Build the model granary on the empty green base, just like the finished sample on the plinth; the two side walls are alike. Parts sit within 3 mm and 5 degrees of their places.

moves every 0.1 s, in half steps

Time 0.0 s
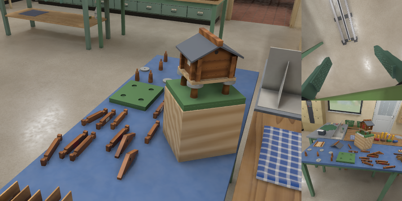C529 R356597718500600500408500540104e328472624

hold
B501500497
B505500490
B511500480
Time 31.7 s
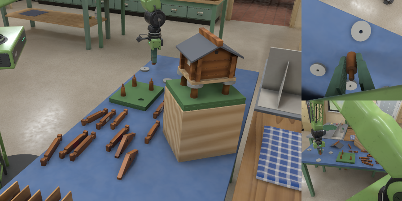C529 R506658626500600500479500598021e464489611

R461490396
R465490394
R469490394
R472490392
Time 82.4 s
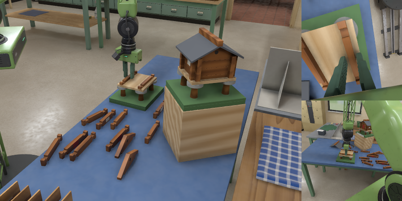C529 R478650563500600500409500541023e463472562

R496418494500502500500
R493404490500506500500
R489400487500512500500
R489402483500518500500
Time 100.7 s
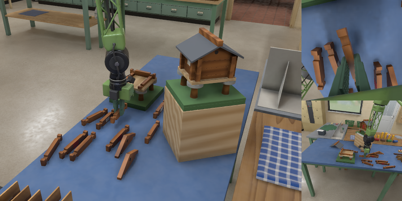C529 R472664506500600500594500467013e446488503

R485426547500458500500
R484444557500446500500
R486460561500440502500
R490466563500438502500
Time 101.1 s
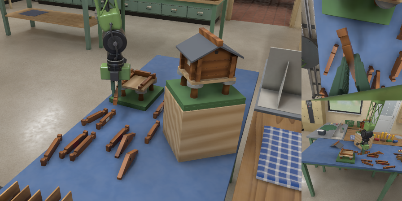C529 R469650518500600500600500504013e437476512

R498470562500438500500
R510470561500438500500
R520468561500438500500
R530470556502440500500
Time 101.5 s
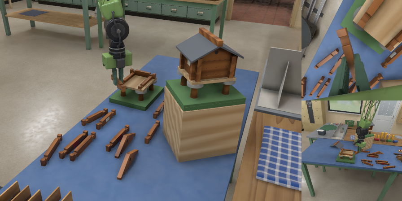C529 R470643531500600500587500549013e432472521

R538474549502440500500
R543476545500440500500
R541482541500444500500
R537492536500452500500
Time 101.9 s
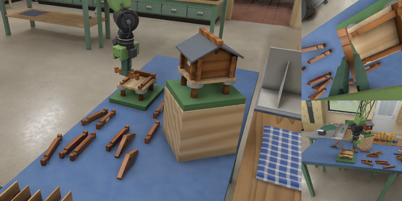C529 R478638541500600500557500582013e430471527

R528506526500466500500
R517514517500480500500
R509512507
R504504502502498498500
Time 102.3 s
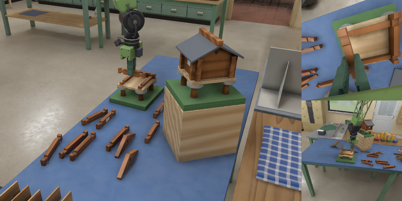C529 R483640545499600500542500591013e432475529

hold
hold
R498520500
R498538500
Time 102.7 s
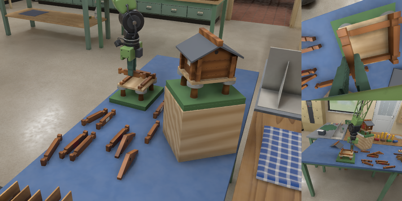C529 R483641545500600501542499591013e432476529

R500542500
R500532500
R500522500
R500516500
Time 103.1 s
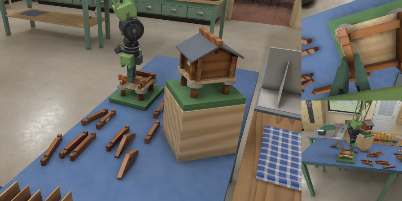C529 R483649545500600501542499591013e436481531

R498516500
R498518500
R500514500
hold
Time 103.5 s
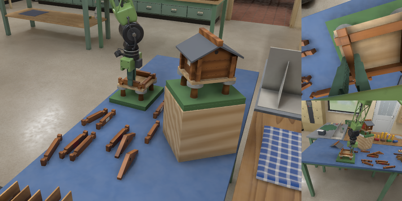C529 R482652545500600500542500591013e438483531

hold
hold
R500500500498500500510
hold
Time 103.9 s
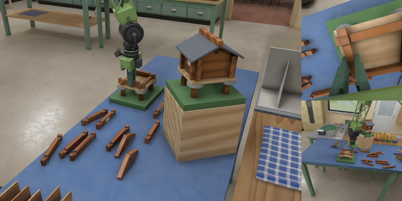C529 R482652545500600500542500591013e438483531

R500502500500500500500
hold
hold
hold
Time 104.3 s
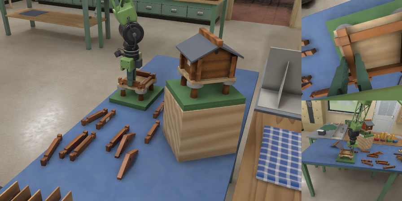C529 R482652545500600500542500591022e438484531

hold
R500498500
R500486500
R502464498
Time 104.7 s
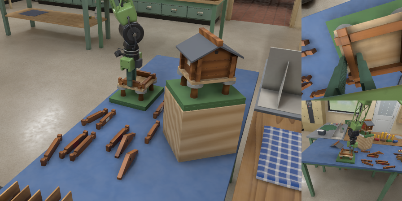C529 R482651545500600500542500591023e437483531

R503448488500494500500
R506446470500484500500
R510458447500470500500
R515478425500454500500
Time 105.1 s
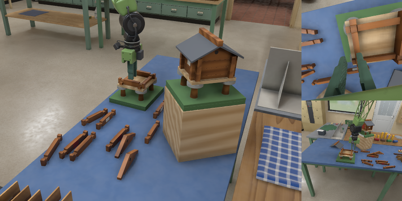C529 R484641539500600500530500595023e433475525

R518500409500444502500
R517516399500440502500
R511524395500438500500
R501526396500436500500
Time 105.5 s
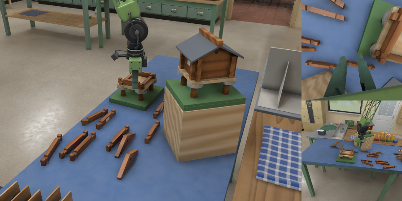C529 R487643518500600500486500599023e437476510

R491528396500436500503
R483528397500436498500
R471526400500436498500
R461526404498436500500
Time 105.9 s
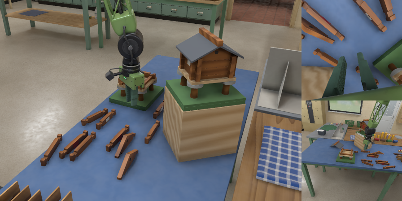C529 R484649495500600501442499581026e441478493

R457528407498438500500
R458532409500440500500
R461536425500450500500
R474540450500466500500
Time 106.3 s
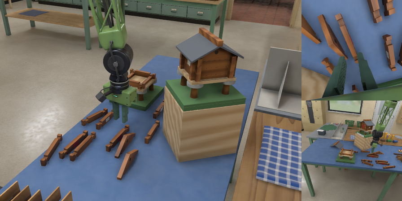C529 R475656476500600501413500549026e443482478

R486534475498484500500
R495514490498494500500
hold
R500500500
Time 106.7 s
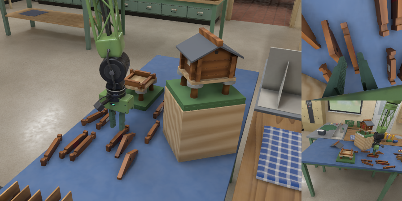C529 R474660473500600500409500542026e445485476

hold
hold
R500526502
R500552502
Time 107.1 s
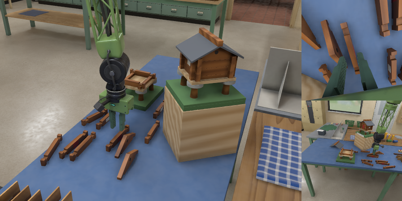C529 R474662473500600500409500542026e446487476

R500558500
R500544500
R500528500
R500516500
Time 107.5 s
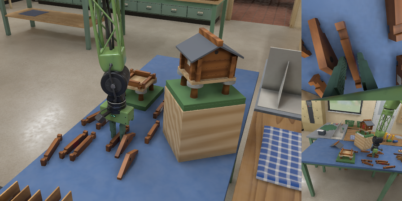C529 R474672473500600500409500542026e451495475

hold
R500500500
R500502500500500500474
hold
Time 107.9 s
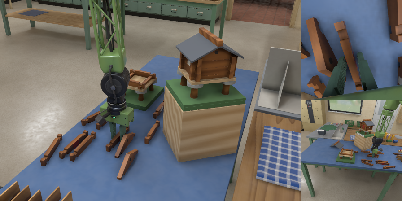C529 R474673473500600500409500542026e452496475

R500500500
hold
hold
hold
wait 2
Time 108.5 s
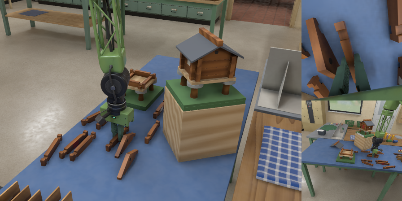C529 R474673473500600500409500542013e452496475

R500476500
R500450504
R497424516
R494412530
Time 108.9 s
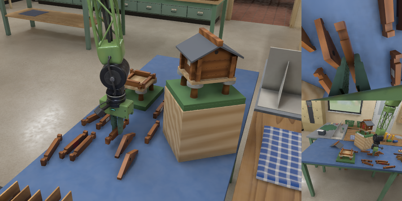C529 R473663474500600500409500542013e447488477

R488414551
R485426571
R484444587
R481456596
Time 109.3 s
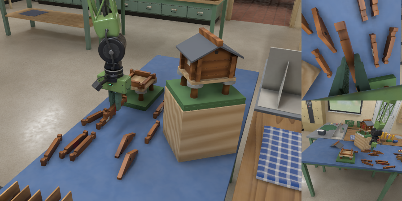C529 R470647489500600500409500542013e437473489

R481466600
R485474601
R493476603
R499476604
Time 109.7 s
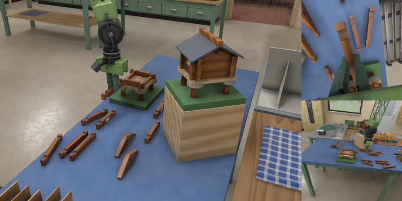C529 R467640511500600499409500542013e431467506

R505474604
R513474603
R519474603
R527476600
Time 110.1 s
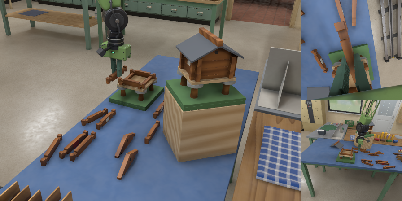C529 R469635534500600499409500542013e426465522

R531478600
R533482598
R533496592
R530510578
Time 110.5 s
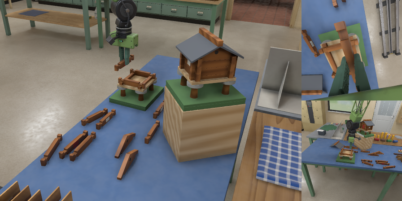C529 R475631555500600499409500542013e423467535

R520528553
R510536527
R505524512
hold
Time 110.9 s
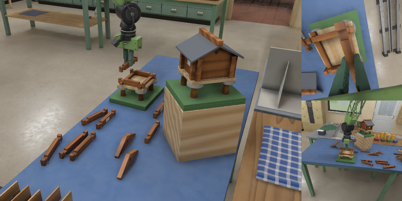C529 R478637563500600500409500542013e426473541

hold
hold
hold
hold
R498520498
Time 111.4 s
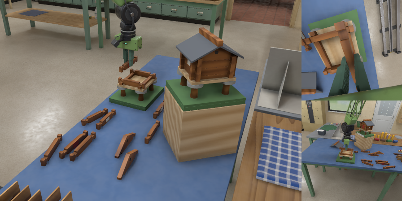C529 R478637563500600500409500542013e426473541

R498540498
R500544498
R500532500
R500520500
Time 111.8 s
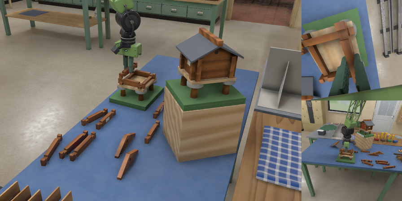C529 R478645562500600500409500542013e430479542

R500514500
R500516500
R500520500
hold
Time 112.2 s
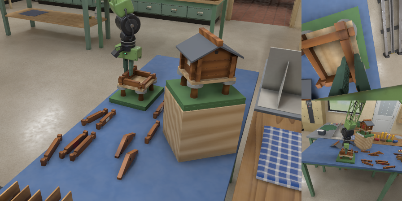C529 R478649562500600500409500542013e432482543

hold
R500502500500498500500
hold
hold
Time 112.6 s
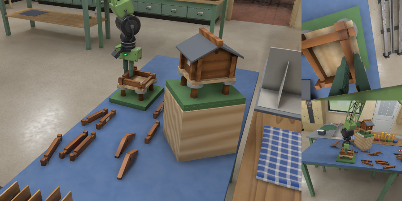C529 R478649562500600500409500541013e432482543

hold
hold
R500502500500500500510
hold
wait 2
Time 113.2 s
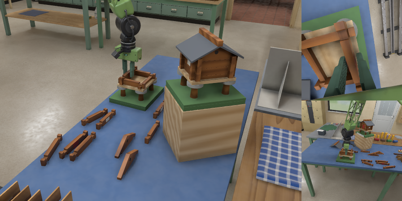C529 R478650562500600500409500541023e432482543

R500486498
R500464498
R495448486
R488448469500498500500
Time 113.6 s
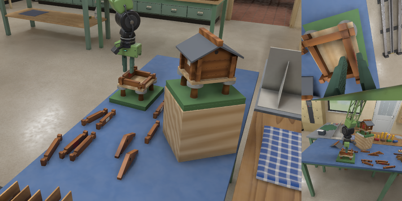C529 R478643561500600500409500541023e429477541

R482458443500496500500
R474476420500494500500
R469494404500494500500
R467508400500494502500
